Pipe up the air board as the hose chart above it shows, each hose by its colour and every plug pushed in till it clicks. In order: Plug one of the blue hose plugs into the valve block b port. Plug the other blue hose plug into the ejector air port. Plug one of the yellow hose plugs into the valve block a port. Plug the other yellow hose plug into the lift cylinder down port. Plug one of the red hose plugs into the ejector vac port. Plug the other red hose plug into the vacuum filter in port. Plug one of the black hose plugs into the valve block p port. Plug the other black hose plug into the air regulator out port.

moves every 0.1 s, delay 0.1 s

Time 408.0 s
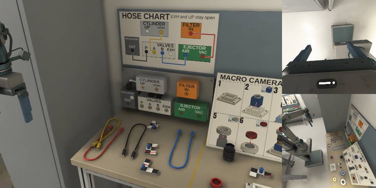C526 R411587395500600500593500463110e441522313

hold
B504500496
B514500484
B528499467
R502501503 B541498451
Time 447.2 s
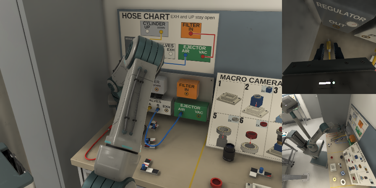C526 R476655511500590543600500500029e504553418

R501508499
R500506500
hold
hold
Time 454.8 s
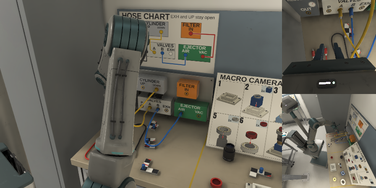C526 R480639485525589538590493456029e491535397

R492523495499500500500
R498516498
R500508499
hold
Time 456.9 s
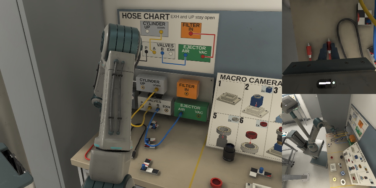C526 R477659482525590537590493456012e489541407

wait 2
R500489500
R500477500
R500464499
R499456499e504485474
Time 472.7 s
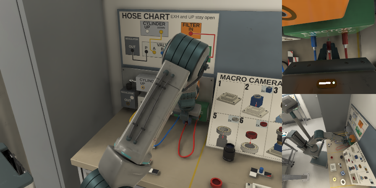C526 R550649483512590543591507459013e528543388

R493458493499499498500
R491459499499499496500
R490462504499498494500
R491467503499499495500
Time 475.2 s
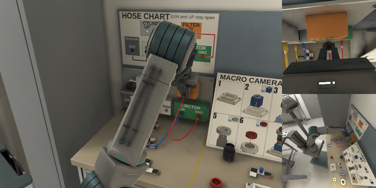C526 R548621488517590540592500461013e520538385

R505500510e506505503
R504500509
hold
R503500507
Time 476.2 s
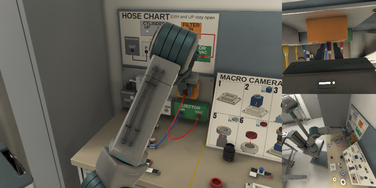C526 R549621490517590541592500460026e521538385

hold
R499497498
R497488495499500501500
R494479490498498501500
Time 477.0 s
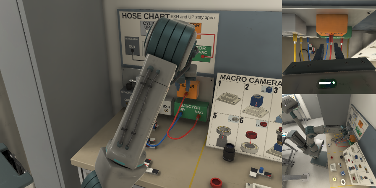C526 R543610483510590542597500477030e518534375

R484498490499481501500
R484499490500480501500
R485499490500481501500e514503485
R485499490500481500500
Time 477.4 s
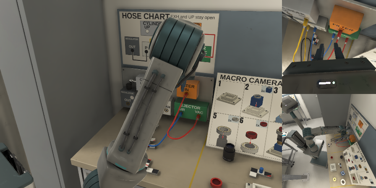C526 R536609478497590543600501505030e523534369

R485500490500481500500
R484501490500481501500
R485501490499480501500
R486502490499480501500
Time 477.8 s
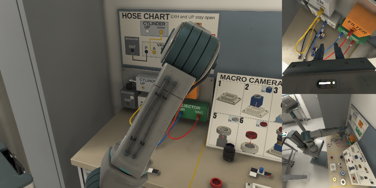C526 R530610473485590540594501534030e529536365

R486502490500481501500
R485502490500481501500
R486503490500481500500
R486504490500481500500
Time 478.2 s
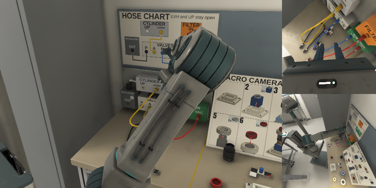C526 R524611469473590534580502559030e535540363

R486504489499481501500
R487505489499481501500e517514501
R487505490499481500500e517514502
R487506489500481500500e514513503
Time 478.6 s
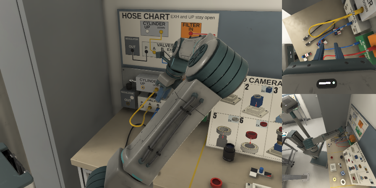C526 R518613464465590524560502580030e542545364

R486506489500481501500
R486506489499481501500
R487506489499480500500
R488507489499480500500
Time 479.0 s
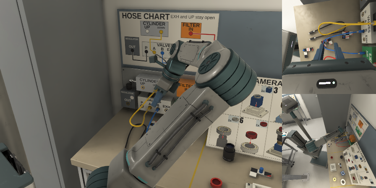C526 R512615459459590512534503594030e546550366

R487507489499481501500
R487507489499481501500
R487507489499481500500
R488507489500481500500
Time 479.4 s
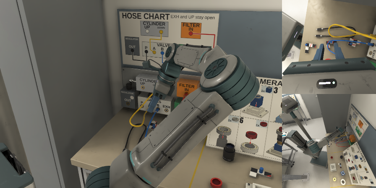C526 R507618454457590499506505600030e550555370

R487507489500481500500
R487507489499481500500
R487508489499481500500
R488508490499481500500
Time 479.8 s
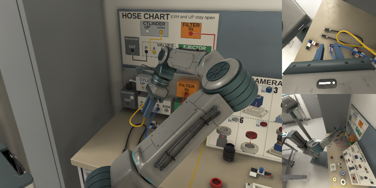C526 R502622449459590486477505597030e551558374

R488507490499481500500
R487508491499481500500
R487508492500481500500
R488508492500481500500e502510517
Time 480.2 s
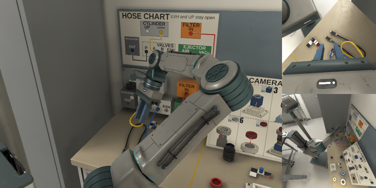C526 R496625445465590474451506587030e552561381

R488509493499481500500
R488509494499481500500
R488509495500481500500
R488510496500481500500
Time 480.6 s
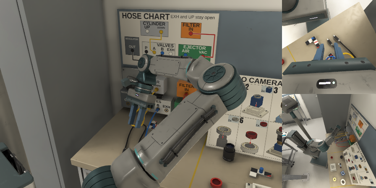C526 R491629442474590464428506569030e551565388

R488511498500481500500
R488511500500481500500
R489512501500481499500
R489513502500481500500
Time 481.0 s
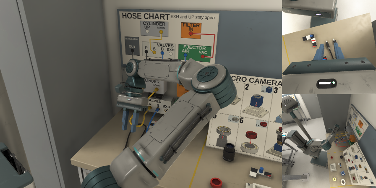C526 R486634442486590459411507545030e548569398

R489514503500481500500
R490516504500481500500
R491519503500483500500e493516522
R493521503500487500500e496516518
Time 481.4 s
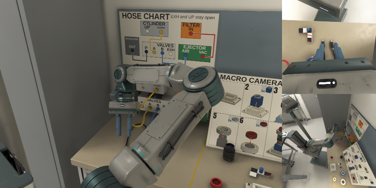C526 R482641443498590456402507519030e544574408

R497520501500492500500
R499516500
R500509499
R500503500
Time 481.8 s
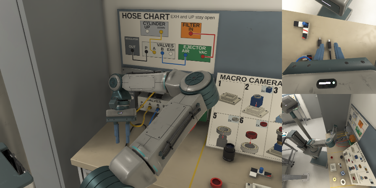C526 R481648443501590456401507512030e544578411

hold
hold
R501506500
R502513500
R502516500
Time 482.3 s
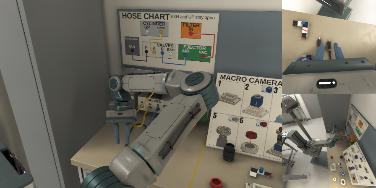C526 R481650443501590456401507512030e544580412

R501515499
R500513499
R501511500
R500508500
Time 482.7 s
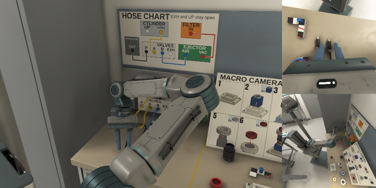C526 R481656443501590456401507512030e545582413

R500505500
R500503500
hold
hold
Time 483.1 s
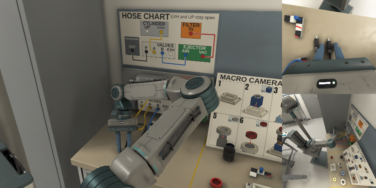C526 R481658443501590456401507512030e545583413

R500500500500500500470
hold
hold
hold
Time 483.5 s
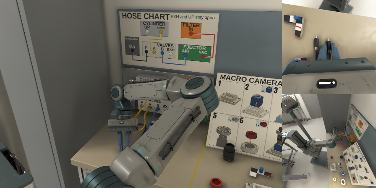C526 R481658443501590456401507512013e545583413

hold
hold
R495492496
R487484492500499501500e497493499
R475479487500498502500e494492502
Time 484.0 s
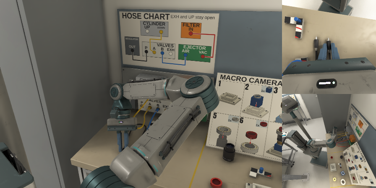C526 R479655441501590456401506512013e544581413

R466477483500498503500e490489504
R463471484501500503500e489485502
R467464487501504504500
R474458494501507505500
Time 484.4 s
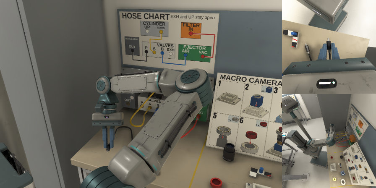C526 R465642434496590457401502512013e540575413

R480454499501510505500
R485452503502512504500
R488451506502513504500
R490451508502514504500
